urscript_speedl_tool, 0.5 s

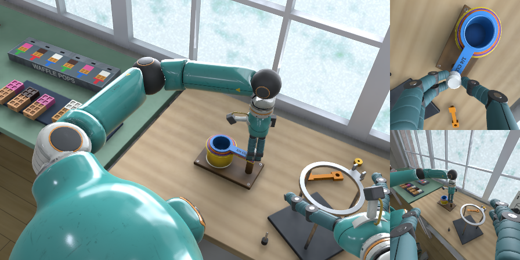R 263 579 437, -10 37 92, 98 -11 15, 126, tips 0 -75 146, 12 74 147, -12 74 147. L 203 888 804, 1 100 0, 8 0 100, 20, tips 0 18 144, 12 -19 146, -12 -19 146. Base. Camera 988, 4 71 70, 100 -5 0

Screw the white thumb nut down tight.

speedl(in_tool([0.000, 0.000, 0.000, 0.00, 0.00, 0.00]), a=5) # right
rq_move(0) # right
set_thumb([0.000, 0.000, 0.000]) # right
set_index([0.000, 0.000, 0.000]) # right
set_middle([0.000, 0.000, 0.000]) # right
speedl(in_tool([-0.007, -0.002, 0.002, 0.00, 0.00, 2.18]), a=5) # left
rq_move(245) # left
set_thumb([0.000, 0.000, 0.000]) # left
set_index([0.000, 0.000, 0.000]) # left
set_middle([0.000, 0.000, 0.000]) # left
set_base([0.000, 0.000, 0.000])
